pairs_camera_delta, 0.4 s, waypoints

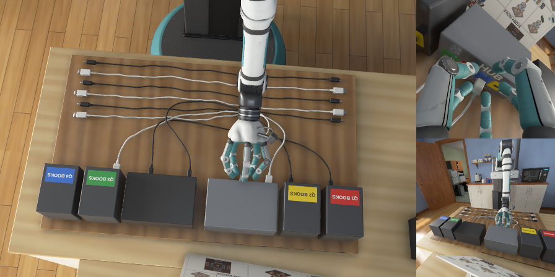R 98 95 1369, -7 98 20, -94 -13 31, 46, tips 0 -31 146, 30 -10 147, 18 25 147, -18 26 147, -30 -10 147. Base. Camera 1412, 0 -31 -95

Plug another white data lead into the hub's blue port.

position x=+2 y=-18 z=+21 rotation rx=-0.1 ry=+0.6 rz=+0.3 grip=+1 thumb thumb_x=+0 thumb_y=+0 thumb_z=+0 index index_x=+1 index_y=+0 index_z=+0 middle middle_x=+0 middle_y=+0 middle_z=+0 ring ring_x=+0 ring_y=+0 ring_z=+0 little little_x=+0 little_y=+0 little_z=+0 | base forward=+0 left=+0 turn_left=+0.0
